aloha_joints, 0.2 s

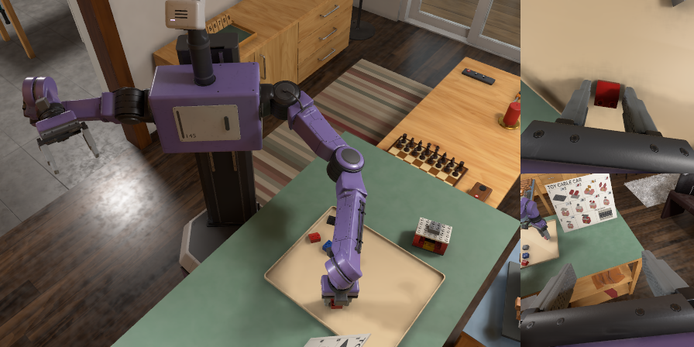R joints 149 100 80 130 86 85 -22, 410 -296 1198, 73 48 -48, 58 -81 7, 94. L joints 73 40 110 55 37 117 152, 611 370 805, -11 0 -99, 2 100 0, 46. Torso joints 673. Camera 1225 213 2033, -67 -4 -74, 0 100 -5
[1.267, 0.705, 1.914, 0.957, 0.639, 2.038, 2.659, 0.49, 2.606, 1.753, 1.395, 2.273, 1.503, 1.479, -0.387, 1.00, 0.673]

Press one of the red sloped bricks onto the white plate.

[1.267, 0.705, 1.914, 0.957, 0.639, 2.038, 2.659, 0.17, 2.606, 1.753, 1.395, 2.273, 1.503, 1.479, -0.387, 1.00, 0.673]
